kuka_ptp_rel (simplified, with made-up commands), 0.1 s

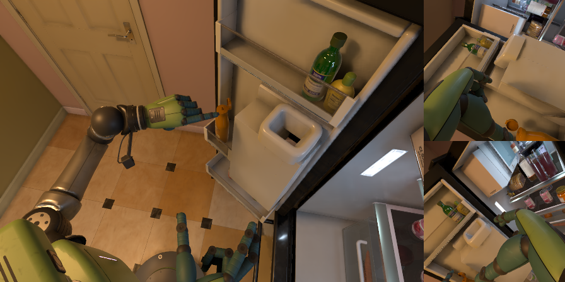R joints 3 130 71 137 -94 80 -10, 342 -135 1495, 81 56 -17, 57 -82 1, 96, tips 15 -12 123, 23 106 124, 6 106 125, -10 39 69, -21 39 61. L joints 78 37 -30 122 54 -75 6, 522 99 1395, 78 -17 -60, -33 70 -63, 71, tips 15 12 123, 15 -105 124, 6 -43 74, -10 -40 66, -21 -39 59. Camera 285 -195 1901, 36 37 -86, 69 -72 -2

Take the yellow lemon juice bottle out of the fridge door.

R: SET_ring({ring_x 0.0, ring_y 1.0, ring_z -0.2})
